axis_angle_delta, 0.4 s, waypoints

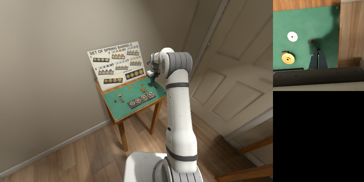R 704 58 38, 0 0 -100, 58 -81 0, 3. Base. Camera 6 155 595, 72 5 -70, 6 -100 0

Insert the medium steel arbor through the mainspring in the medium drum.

position: -1.2 0.5 1.9; rotation: -0.66 -0.72 0.22 0.1; gripper: 0.0
base: 0.0 0.0 0.0
